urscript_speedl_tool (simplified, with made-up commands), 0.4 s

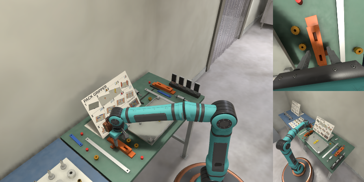R -124 1067 814, 0 100 0, -64 0 -76, 54. Base. Camera 1130, -1 63 77, 100 2 0

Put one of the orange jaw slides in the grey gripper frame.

speedl(in_tool([0.000, 0.000, 0.004, 0.00, 0.00, 0.00]), a=5)
rq_move(129)
set_base([0.000, 0.000, 0.000])
